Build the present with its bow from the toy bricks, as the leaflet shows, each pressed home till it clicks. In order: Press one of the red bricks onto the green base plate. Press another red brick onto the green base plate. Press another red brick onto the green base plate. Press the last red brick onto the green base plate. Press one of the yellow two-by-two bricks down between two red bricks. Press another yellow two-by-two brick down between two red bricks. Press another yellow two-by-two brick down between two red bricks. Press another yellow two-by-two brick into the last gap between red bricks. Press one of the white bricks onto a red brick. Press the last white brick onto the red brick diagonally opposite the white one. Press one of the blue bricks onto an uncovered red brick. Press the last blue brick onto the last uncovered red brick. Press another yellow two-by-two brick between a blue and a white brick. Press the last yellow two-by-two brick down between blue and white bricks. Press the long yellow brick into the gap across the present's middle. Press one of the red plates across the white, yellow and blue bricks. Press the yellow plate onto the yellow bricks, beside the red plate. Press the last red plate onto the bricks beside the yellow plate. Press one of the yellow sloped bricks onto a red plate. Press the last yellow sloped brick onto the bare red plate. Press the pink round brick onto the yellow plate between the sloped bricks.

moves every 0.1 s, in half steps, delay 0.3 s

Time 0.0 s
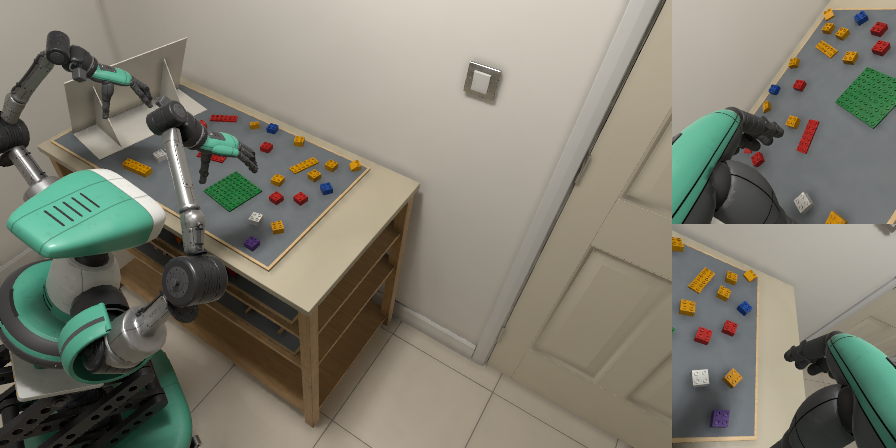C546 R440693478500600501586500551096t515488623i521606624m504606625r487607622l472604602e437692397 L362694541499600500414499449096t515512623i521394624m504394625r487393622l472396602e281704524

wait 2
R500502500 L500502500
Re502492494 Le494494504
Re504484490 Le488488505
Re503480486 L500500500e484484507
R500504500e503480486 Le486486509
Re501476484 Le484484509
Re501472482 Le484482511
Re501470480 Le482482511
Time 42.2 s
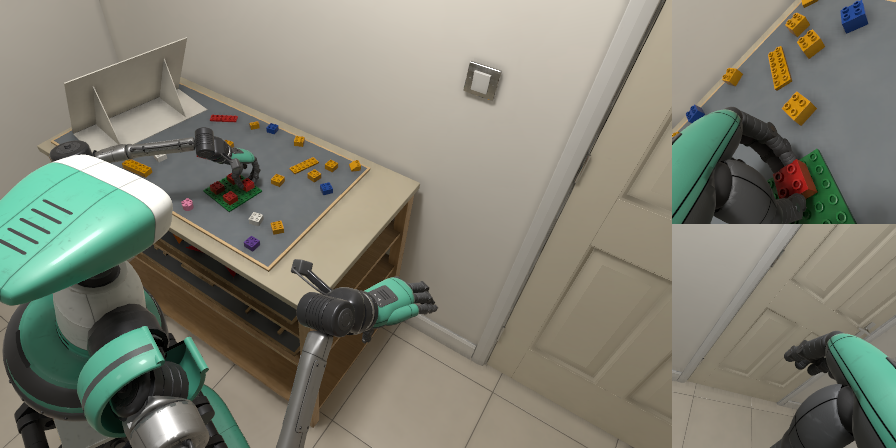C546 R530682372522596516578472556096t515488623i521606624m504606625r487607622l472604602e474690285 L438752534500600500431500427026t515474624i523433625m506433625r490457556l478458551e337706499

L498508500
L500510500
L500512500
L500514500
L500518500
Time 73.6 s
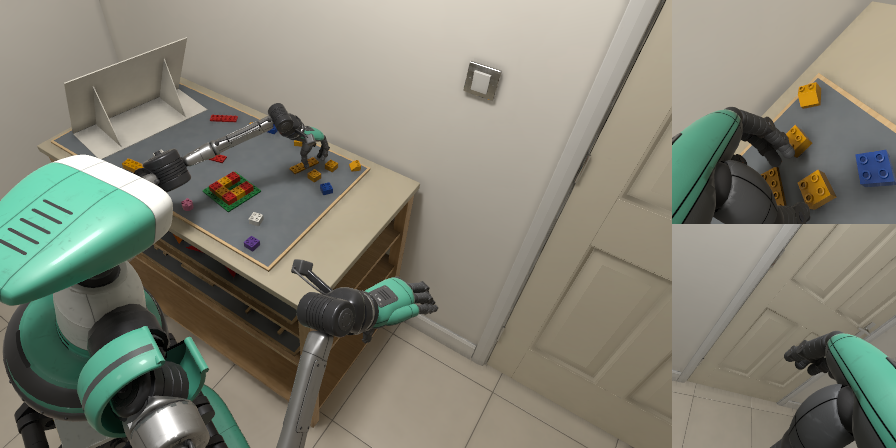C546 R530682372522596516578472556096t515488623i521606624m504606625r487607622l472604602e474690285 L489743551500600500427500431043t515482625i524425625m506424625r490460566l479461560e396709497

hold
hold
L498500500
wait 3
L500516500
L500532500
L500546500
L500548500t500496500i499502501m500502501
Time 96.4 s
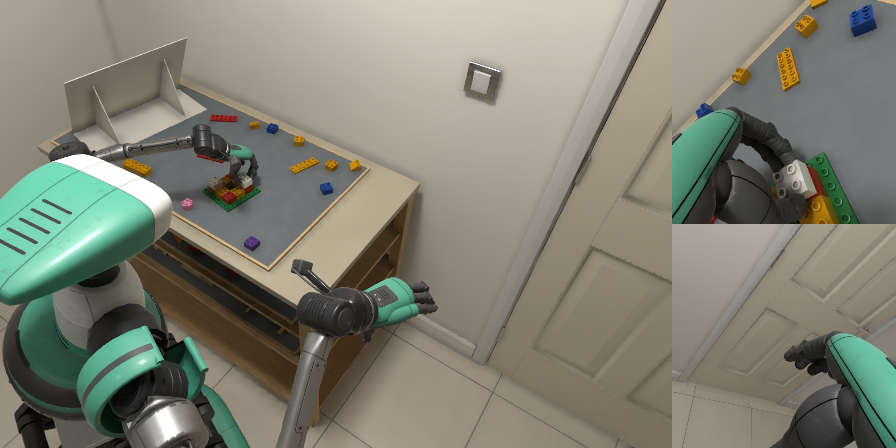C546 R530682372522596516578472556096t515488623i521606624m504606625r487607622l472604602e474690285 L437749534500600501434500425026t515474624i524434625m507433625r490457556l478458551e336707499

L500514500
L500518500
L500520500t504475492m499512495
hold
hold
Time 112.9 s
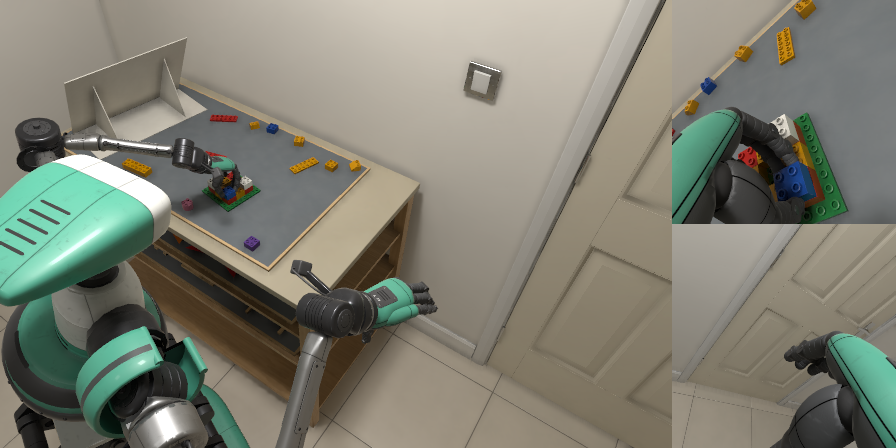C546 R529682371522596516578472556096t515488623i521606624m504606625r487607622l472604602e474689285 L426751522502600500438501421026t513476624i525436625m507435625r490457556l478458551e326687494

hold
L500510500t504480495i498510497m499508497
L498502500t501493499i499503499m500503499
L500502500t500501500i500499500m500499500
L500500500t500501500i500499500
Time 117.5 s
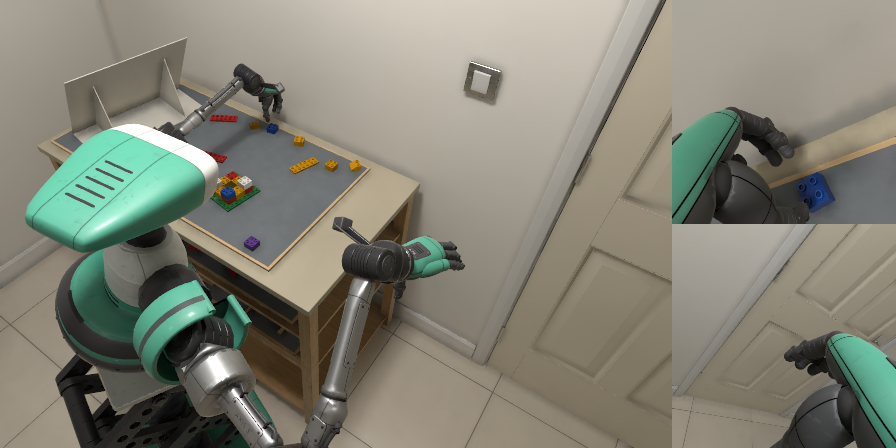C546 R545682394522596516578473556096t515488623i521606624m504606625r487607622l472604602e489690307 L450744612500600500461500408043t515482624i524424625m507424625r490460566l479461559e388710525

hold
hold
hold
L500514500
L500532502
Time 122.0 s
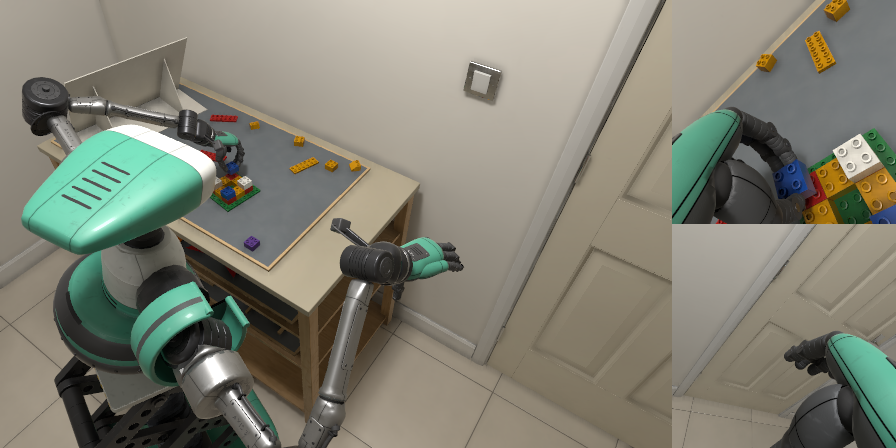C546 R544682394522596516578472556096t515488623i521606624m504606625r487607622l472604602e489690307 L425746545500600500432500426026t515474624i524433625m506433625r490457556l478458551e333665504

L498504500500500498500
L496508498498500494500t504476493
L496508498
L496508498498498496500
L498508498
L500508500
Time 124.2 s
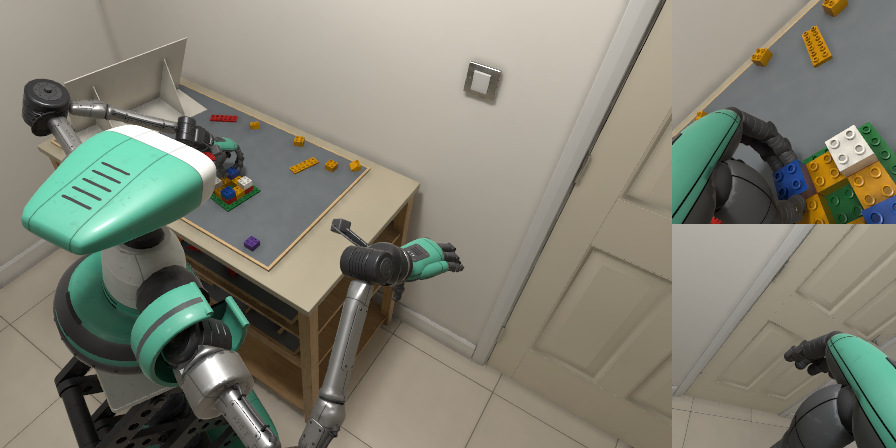C546 R544682394522596516578473556096t515488623i521606624m504606625r487607622l472604602e489690307 L425751545504600498433501426029t515476624i524432625m507432625r490457556l478458551e332667504

L506458504r500501502l500500503
L517456517500494500500r500502506l500501504
L531462531500490500500t500502500i500498500m500497500r500501504
L550478548500484502500t500502500i500498500r500503504l501502505
L565490563500480502500r500502504l501502503
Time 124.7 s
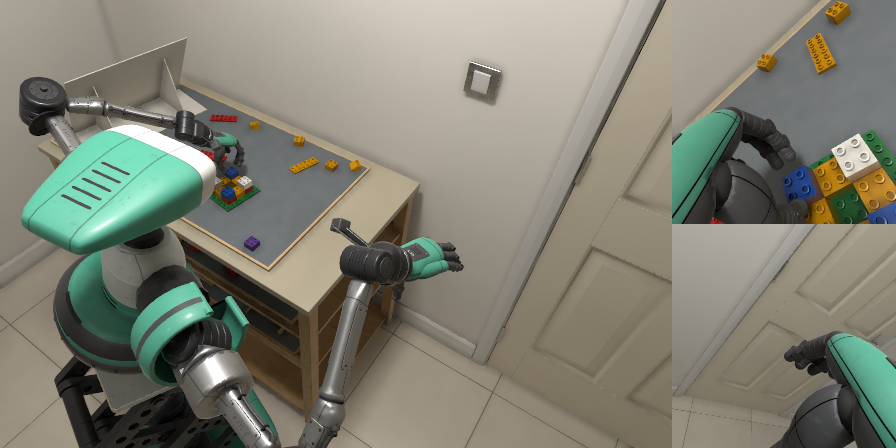C546 R544682394522596516578472556096t515488623i521606624m504606625r487607622l472604602e489689307 L425744545503600499433501426038t515480624i524427625m507427625r490458557l478459553e332665503

L565500563500478500500l501501503
L555504560500480500500
L551506558500480502500r500499501l500500501e580670537
L563506563502478502500r500499501e613646527
L579504571504476502500r500499501
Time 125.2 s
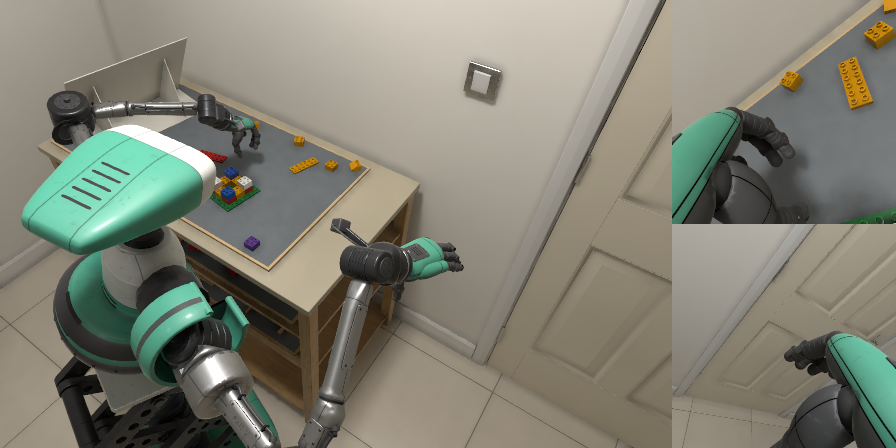C546 R544682394522596516578472556096t515488623i521606624m504606625r487607622l472604602e489690307 L438739558503600499444500417042t515482624i524425625m507425625r490461564l479461558e340685516

L585506576502474504500
L584502578502472504500r500500501
L581504576504474502500
L575504575504476502500
L563506561504480502500
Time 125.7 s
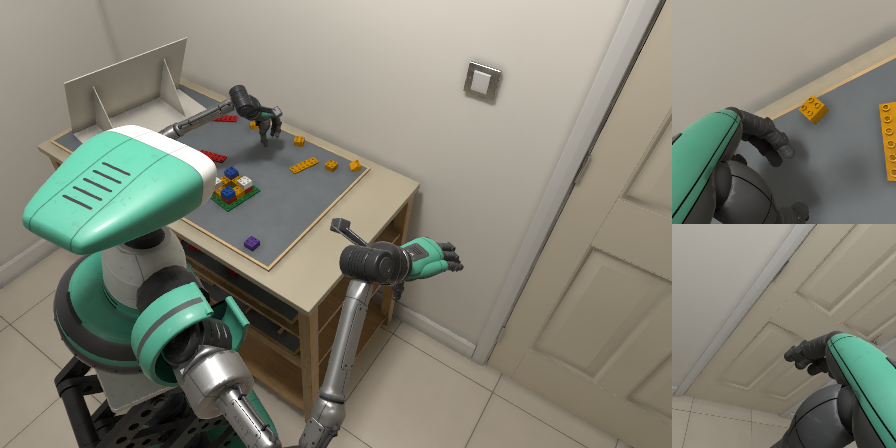C546 R544682394522596516578472556096t515488623i521606624m504606625r487607622l472604602e489690307 L455741576502600498463499407042t515482624i524425625m507425625r490460566l478461559e369718523

L548508546506484502500
L527508531506490500500
L513504517504494500500
hold
hold
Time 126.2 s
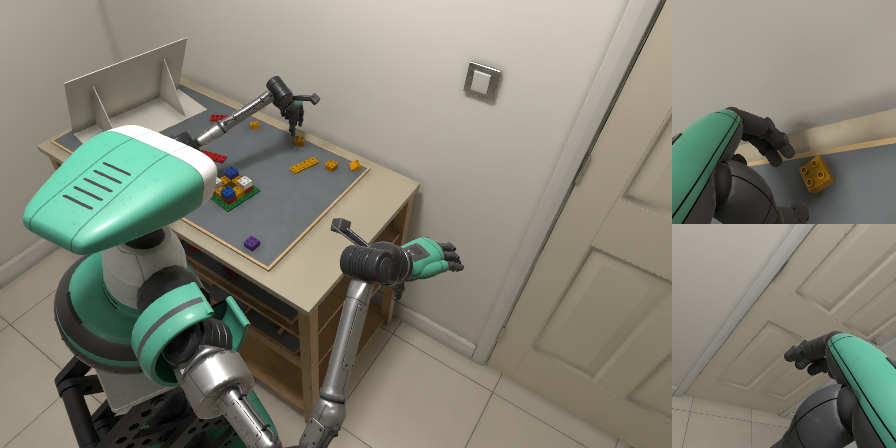C546 R545682394522596516578472556096t515488623i521606624m504606625r487607622l472604602e489690307 L473743593500600498482498402042t515482624i524425625m507425625r490460566l478461559e400714521

L500498502
hold
hold
L500514500
L500532502
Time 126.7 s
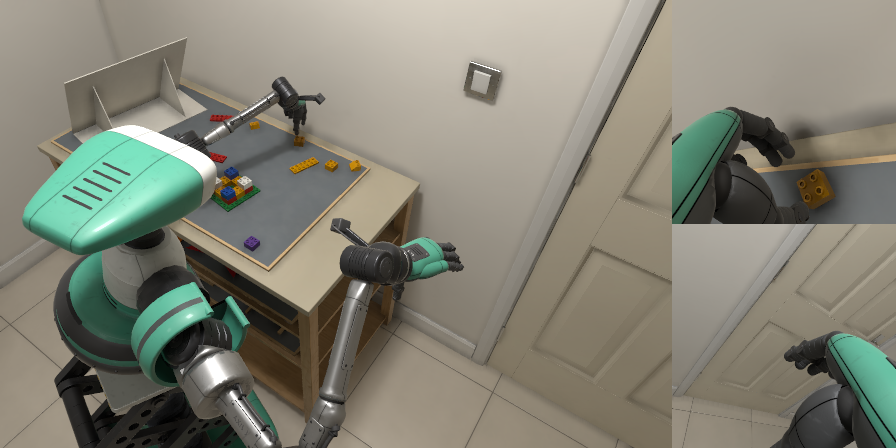C546 R544682394522596516578472556096t515488623i521606624m504606625r487607622l472604602e489690307 L475744595500600500485500401042t515482624i524425625m507425625r490460566l478461559e404713521

L500546502
L500550502t500498500i500503500m500502500
L500540500t500495500i500505500m500504500
L500528500i500505500m500504500
L500512500t500496500i500505500m500504500
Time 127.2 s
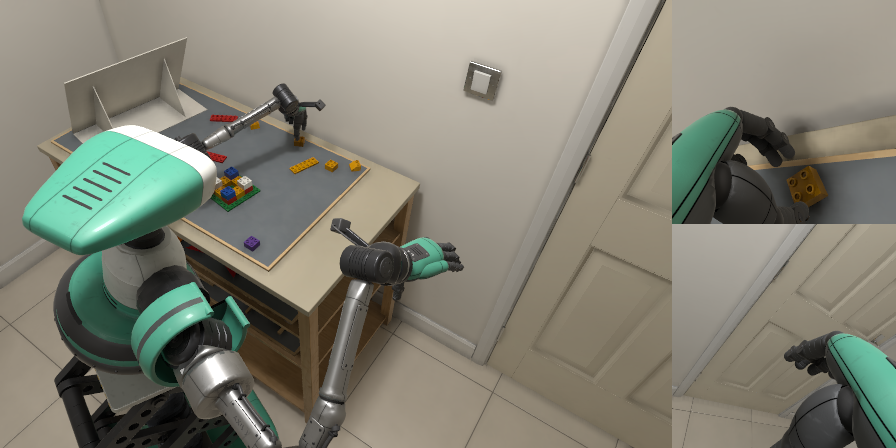C546 R544682394522596516578472556096t515488623i521606624m504606625r487607622l472604602e489690307 L475752595500600500485500401041t515482624i524425625m507425625r490460566l478461559e404716520

L498504500t500497500i500505500m500504500
Lt500497500i500505500m500504500
Lt500501500i499501500m500504500
Lm500505500
Lt501491498i499505499m500503499r500500499
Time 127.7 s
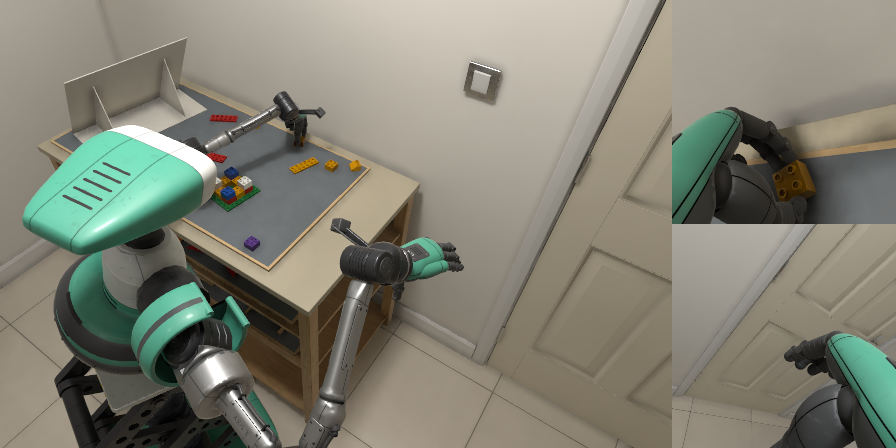C546 R544682394522596516578472556096t515488623i521606624m504606625r487607622l472604602e489690307 L475756595500600500485500401030t515477624i524433626m507432625r490460566l478461559e403717519

Lt502479495i499510497m499506497r500500497l501499498
Lt502472492i499513496m499509496
L500498500t502475492m499510496r500500497l501499497
L500492500t503475492i498514496m500511496r500500497
L500484500r500500497l500500498
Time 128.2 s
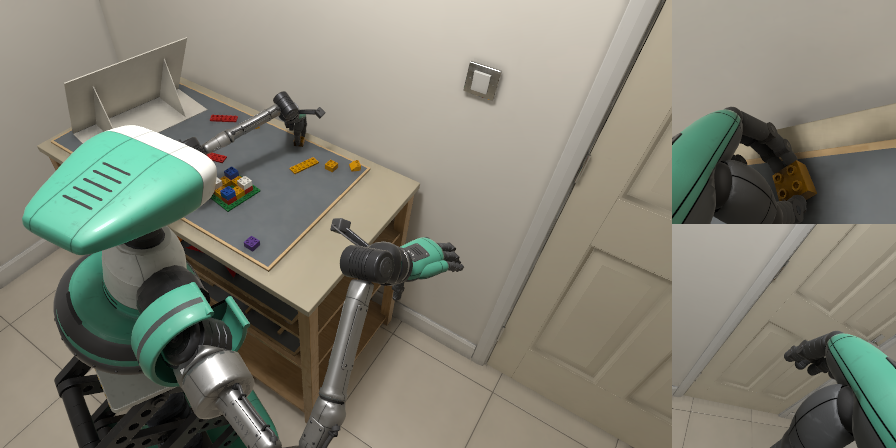C546 R544682394522596516578472556096t515488623i521606624m504606625r487607622l472604602e489690307 L475756595500600500485500401027t515475624i524434625m506433625r490460564l479460558e403717519

L498472498r500500497l500500498
L494462496
L480454493500506500500r500499497l500499498e468492511
L463454488500510500500e445498516
L441458479500516500500l500499498e417506518
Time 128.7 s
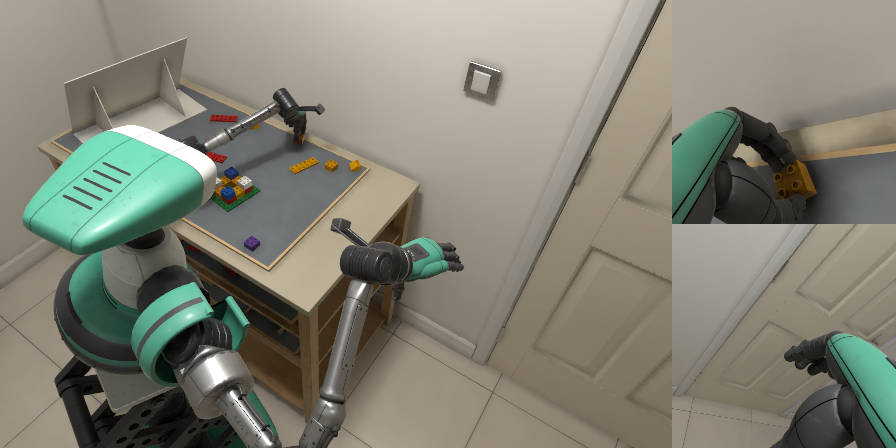C546 R544682394522596516578472556096t515488623i521606624m504606625r487607622l472604602e489690307 L475752595500600500485500401026t515475624i524434625m507433625r490460560l479460554e403716520

L425464473500520500500r499499498l500499498
L413466470498522498500
L409470468498524500500
L417472470498522500500r500498499
L431476475498518500500
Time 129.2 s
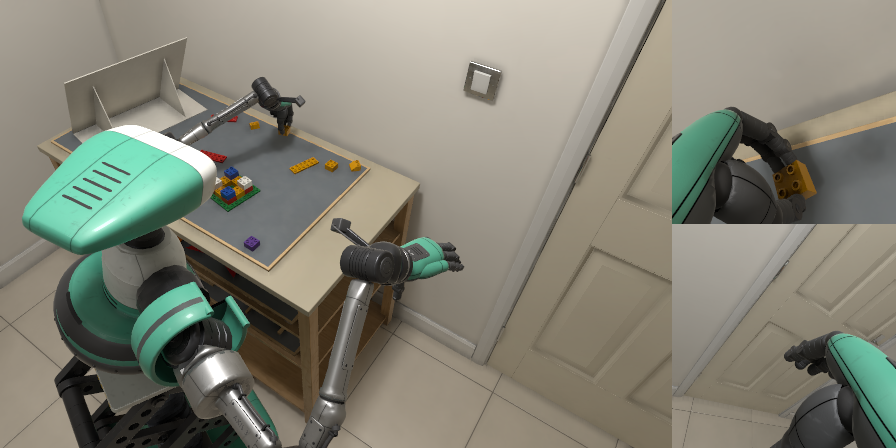C546 R544682394522596516578472556096t515488623i521606624m504606625r487607622l472604602e489690307 L458741589500600501471501404026t515475624i524434625m507433625r490458556l478458551e380717524

L451484482498514500500
L470490489498510500500
L486496495
L496498498
hold
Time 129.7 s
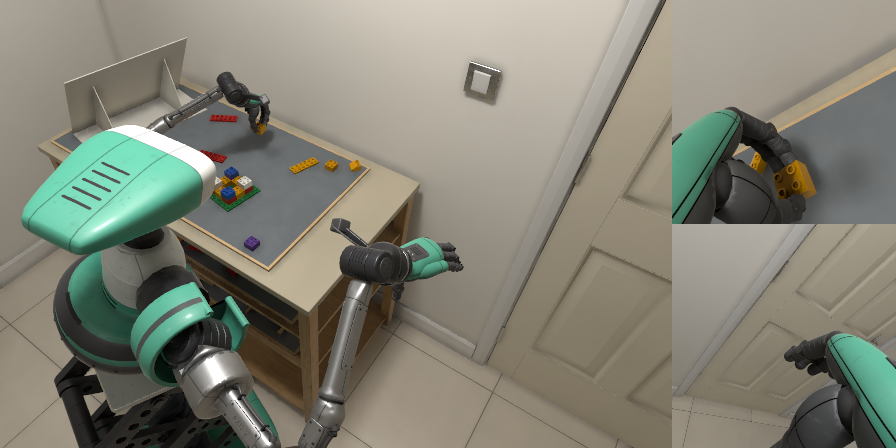C546 R544682394522596516578472556096t515488623i521606624m504606625r487607622l472604602e489690307 L443736584500600500457500410026t515475624i524434625m507433625r490457556l478458551e360712522

hold
B500499500
B500493500
B500481500
B500466500
B500455500
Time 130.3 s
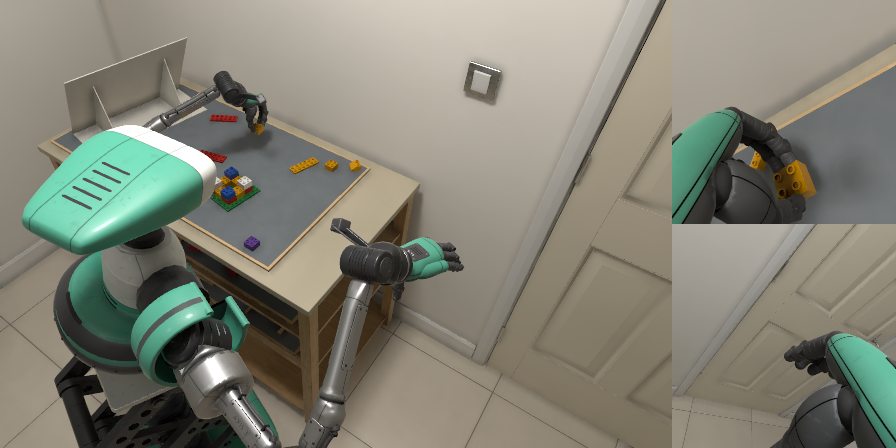C546 R544682394522596516578472556096t515488623i521606624m504606625r487607622l472604602e489690307 L442735583500600500456500410026t515475624i524434625m507433625r490457556l478458551e359712522

B499448500
B499446500
B500449500
B500456500
B500466500
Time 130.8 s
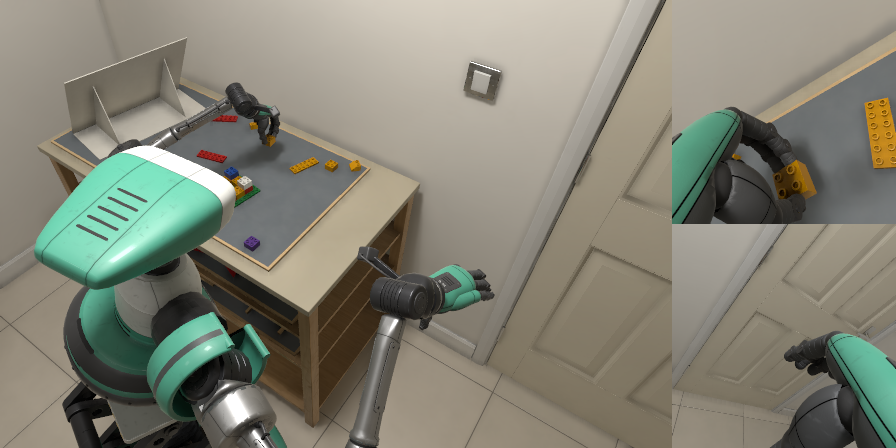C546 R559682374522596516578472556096t515488623i521606624m504606625r487607622l472604602e503690287 L456735563500600500456500410026t515475624i524434625m507433625r490457556l478458551e373712502

B500479500
hold
hold
hold
hold
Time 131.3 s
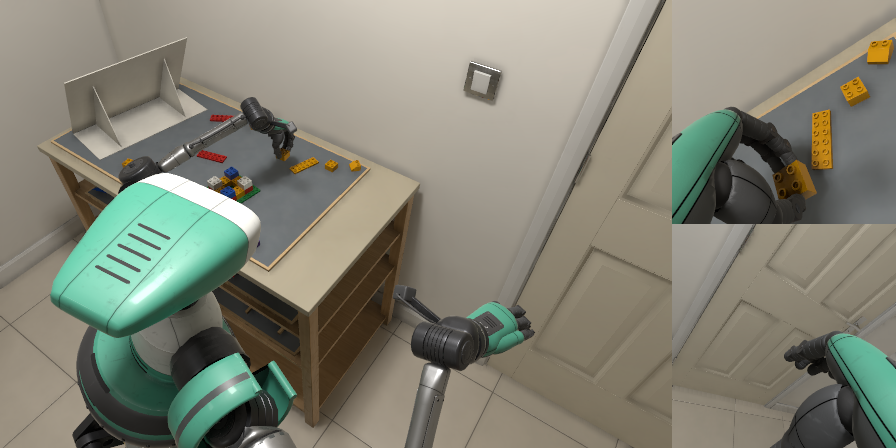C546 R568682360522596516578472556096t515488623i521606624m504606625r487607622l472604602e512690274 L466735550500600500456500410026t515475624i524434625m507433625r490457556l478458551e382712490

hold
hold
hold
hold
hold
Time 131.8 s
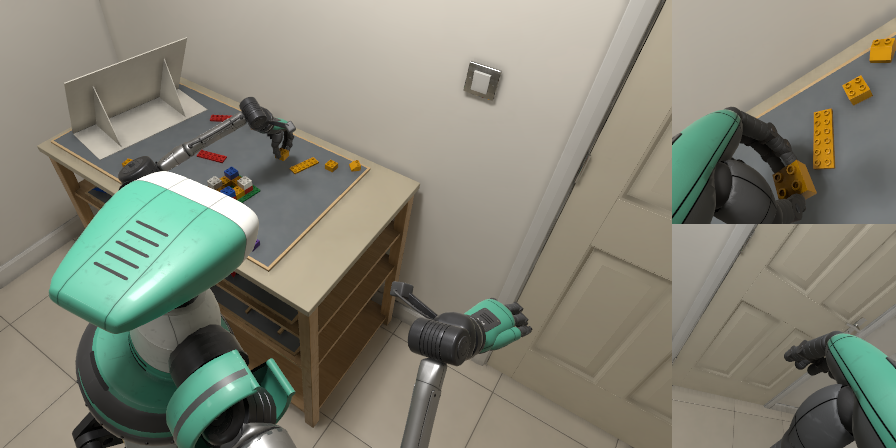C546 R567682362522596516578472556096t515488623i521606624m504606625r487607622l472604602e512690275 L465735551500600500456500410026t515475624i524434625m507433625r490457556l478458551e382712490

hold
L490500496500502500500
L476502493500506500500
L453502488500512500500
L439504483500516500500
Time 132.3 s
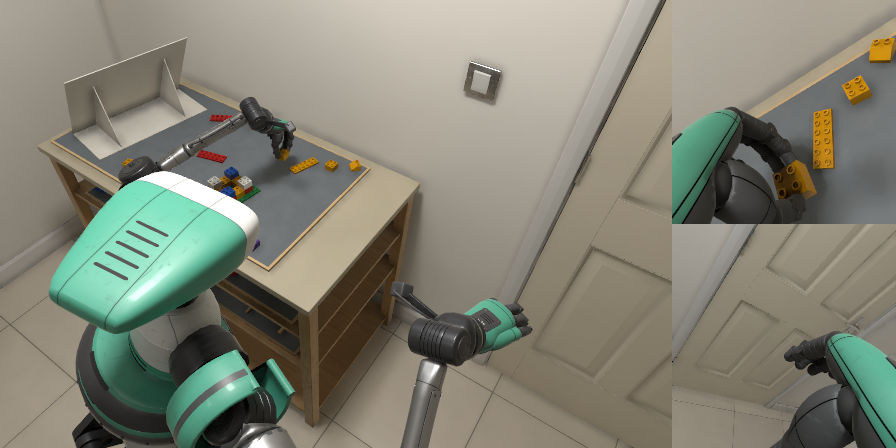C546 R567682362522596516578472556096t515488623i521606624m504606625r487607622l472604602e512690275 L465735551500600500456500410026t515475624i524434625m507433625r490457556l478458551e382712490

Re500500500 L441502479502516500500e417350470
L449500478502514500500e444334464
L449500482500512500500e466366459
L445504482498514498500
L431510481498516498500
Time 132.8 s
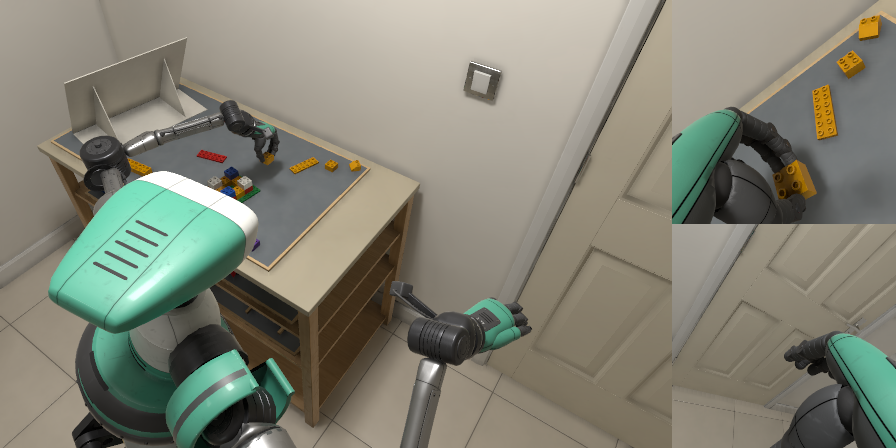C546 R567682362522596516578472556096t515488623i521606624m504606625r487607622l472604602e512690275 L451737546499600501445500417026t515475624i524434625m507433625r490457556l478458551e363684484

L423514479500518500500
L435516481500516500500
L455516484500510500500
L478516491500506500500
L492512496
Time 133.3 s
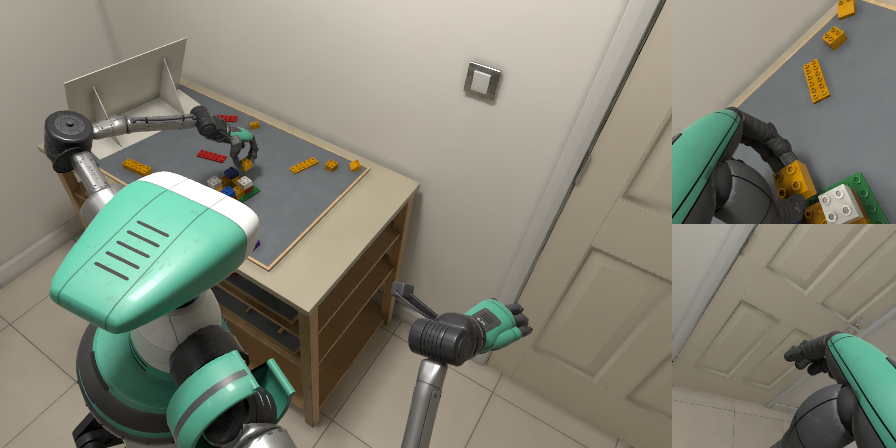C546 R567682362522596516578472556096t515488623i521606624m504606625r487607622l472604602e512690275 L434740541500600500433500425026t515475624i524434625m507433625r490457556l478458551e355666472

L498506500
hold
hold
L500500500498500500500
L498504500492498494500
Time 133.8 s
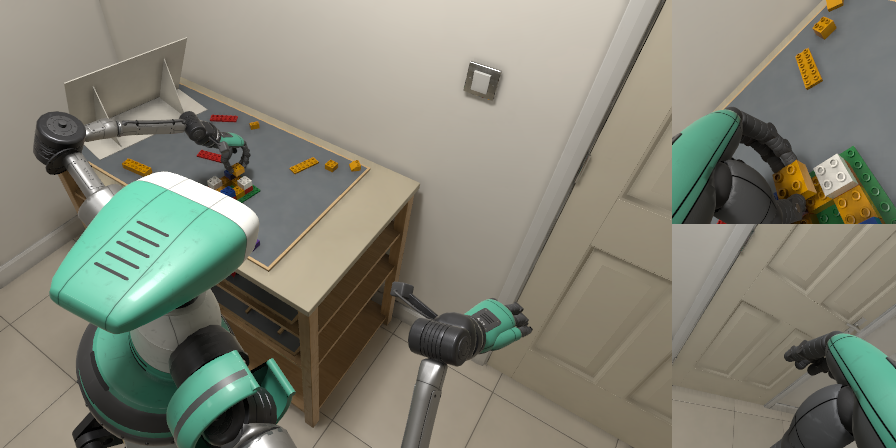C546 R567682362522596516578472556096t515488623i521606624m504606625r487607622l472604602e512690275 L431743540500600500431501427026t515475624i524434625m507433625r490457556l478458551e354666470

L498508500488498491500
L498508500487498489500
L498508500490498490500
L498508500
L498510500
L498506502
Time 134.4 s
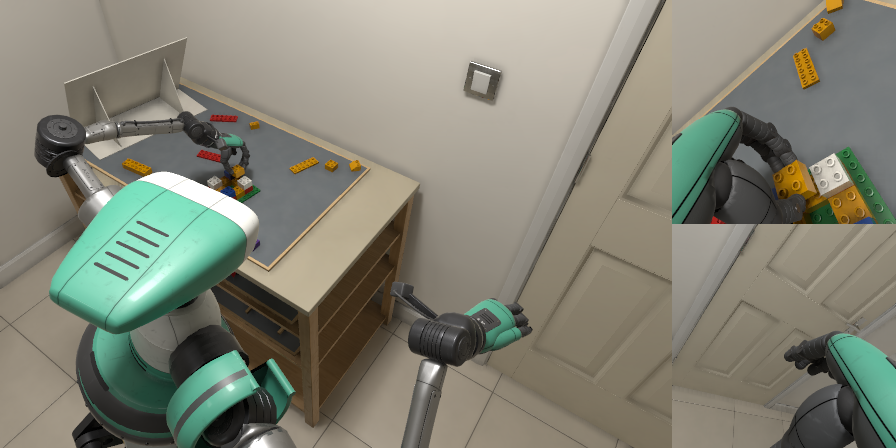C546 R567682362522596516578472556096t515488623i521606624m504606625r487607622l472604602e512690275 L431744539507599492432499426026t515475624i524434625m507433625r490457556l478458551e352669471

L498504502502500502500
L500504498506500508500
L504506496511500514500
L504504496508500510500
hold
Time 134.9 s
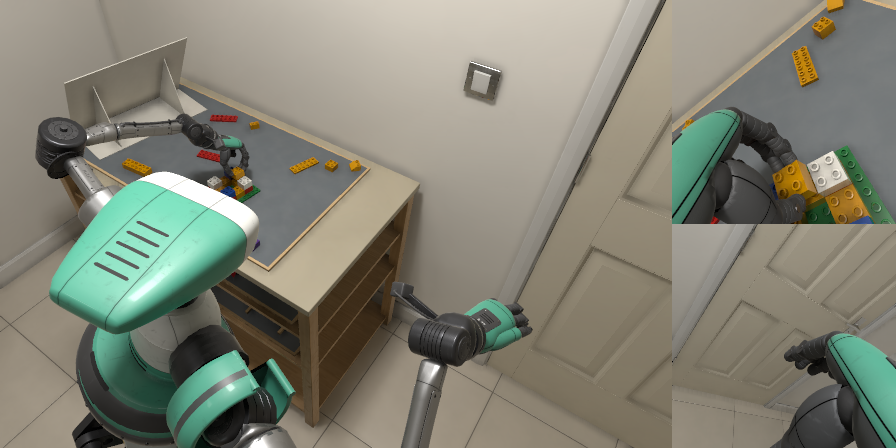C546 R567682362522596516578472556096t515488623i521606624m504606625r487607622l472604602e512690275 L431746540508599491433499426026t515475624i524434625m507433625r490457556l478458551e353670471

L500500500502500500500
hold
hold
L500504498502502500500
L500510498504502500500
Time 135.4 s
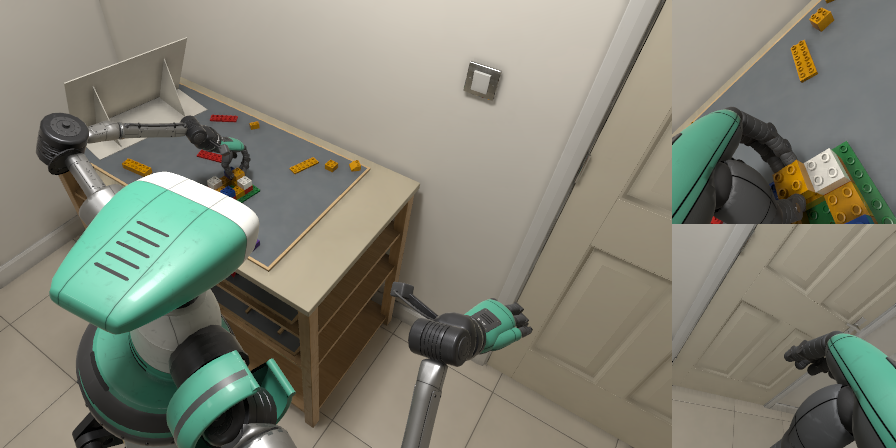C546 R567682362522596516578472556096t515488623i521606624m504606625r487607622l472604602e512690275 L431747539502600497433499426026t515475624i524434625m507433625r490457556l478458551e354667471

L500512498
L500510500
L500510500
L500510500
L500510500
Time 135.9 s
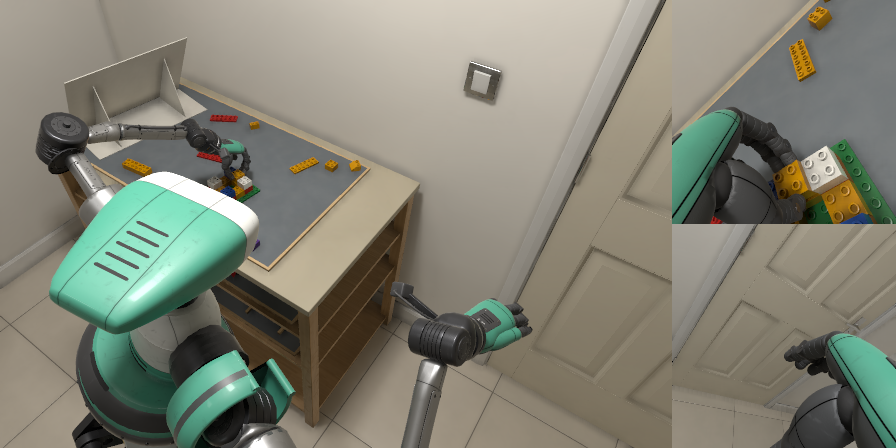C546 R567682362522596516578472556096t515488623i521606624m504606625r487607622l472604602e512690275 L431749539502600499432500427026t515475624i523434625m507433625r490457556l478458551e354667472

L498514500
L498518500
L500520500
hold
L498514500
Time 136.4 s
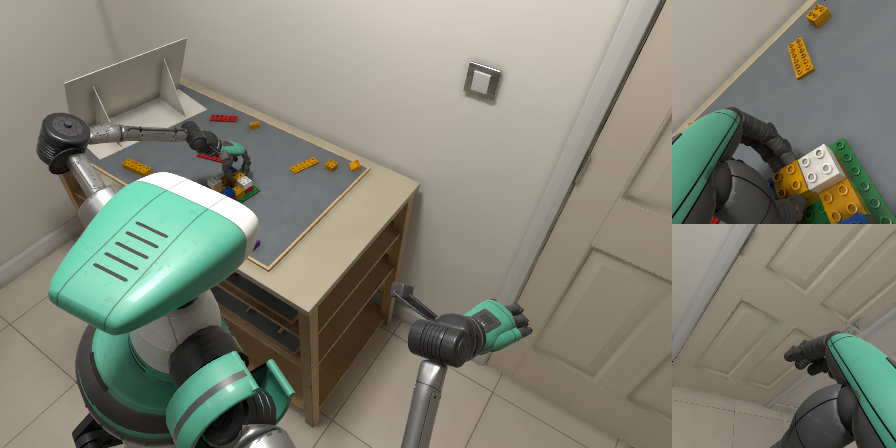C546 R567682361522596516578472556096t515488623i521606624m504606625r487607622l472604602e512690275 L431750539502600499432501427026t515474624i523434625m507433625r490457556l478458551e355668472

hold
hold
L498508500t502487497i499507498m499505498
L498504500t500499500i500501500m500501500
L500502500t500501500i500499500m500499500
Lt500501500i500499500m500499500
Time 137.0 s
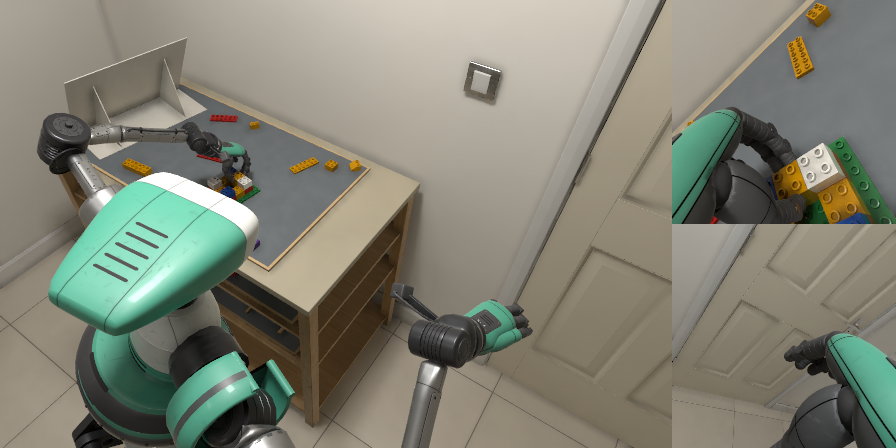C546 R567682361522596516578472556096t515488623i521606624m504606625r487607622l472604602e512690275 L431751539502600499432501426026t515475624i523434625m507434625r490457556l478458551e355668472

L498496500t500501500i500498500m500498500
L498486500t500502500i500497500m500497500
L500470500t500504500i500494500m500495500r500502504l501502502
L506460500t500503500l500501503
L518456505i500497500r500502507l500502506
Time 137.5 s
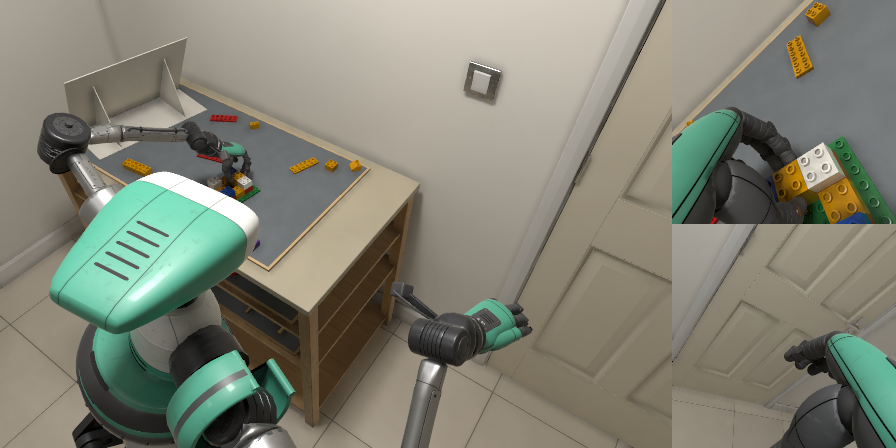C546 R567682362522596516578472556096t515488623i521606624m504606625r487607622l472604602e512690275 L431751539502600499432500427031t515477624i524431626m507431625r490457556l478458551e355668472

L534460510500498500500t500502500i500498499m500498500l500501504
L557474520m500498500r500500504
L575486525500496502500i500499500r500500502l501500502
L581496526r500500502
L579502525l500500502
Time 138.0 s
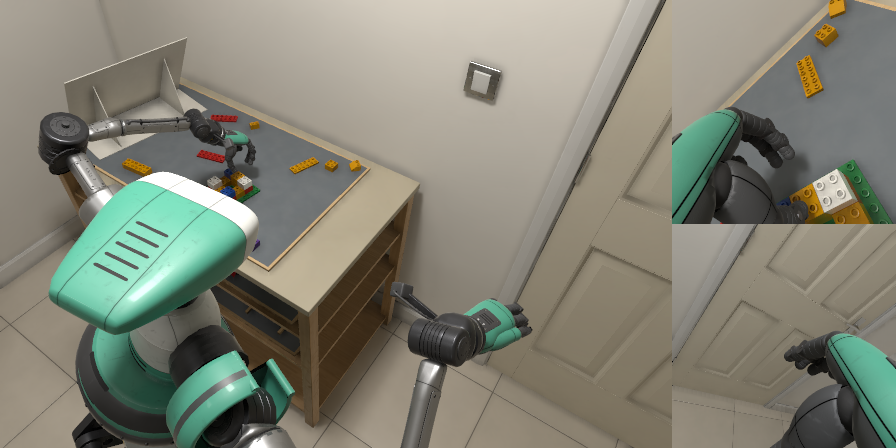C546 R567682362522596516578472556096t515488623i521606624m504606625r487607622l472604602e512690275 L438740541502600499433500426041t515481624i524425625m507425625r490459563l478460557e356669474

L573504523500496500500r500500501
L567504523500494500500l500500501
L567504523
L579504525502496500500
L593502528502496500500
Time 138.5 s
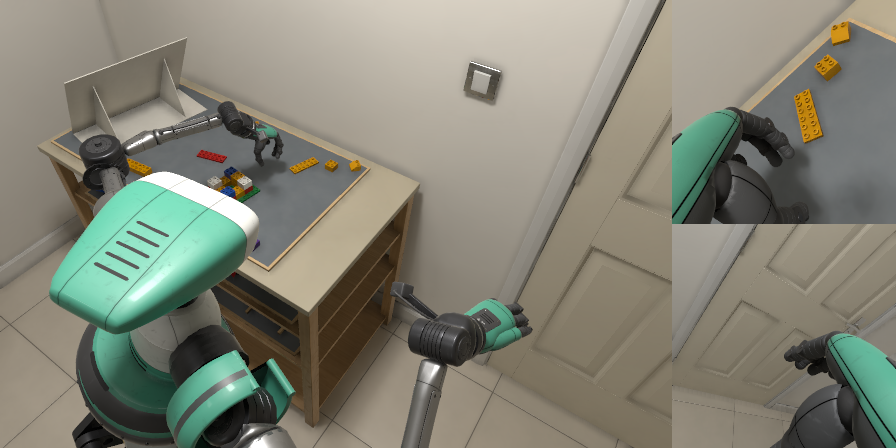C546 R567682362522596516578472556096t515488623i521606624m504606625r487607622l472604602e512690275 L457740548501600499436499423042t515482624i524425625m507425625r490459566l478461559e369701487

L603502529502496500500
L605500531502496502500
L601500532504496502500
L597502532504496500500
L585504528504496500500
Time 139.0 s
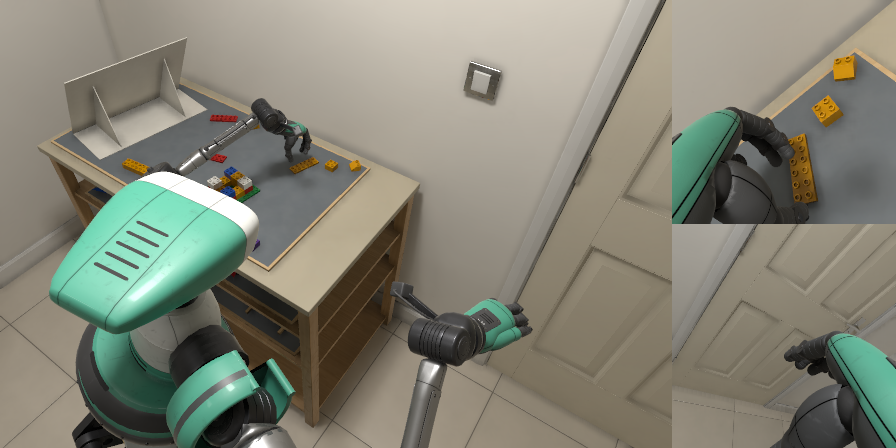C546 R567682362523596516578472556096t515488623i521606624m504606625r487607622l472604602e512690275 L479741555501600498439499421042t515482624i524425625m507425625r490459566l478461559e393717491

L569506523
L547506518
L523506511
L508504506
L502502504502498498500
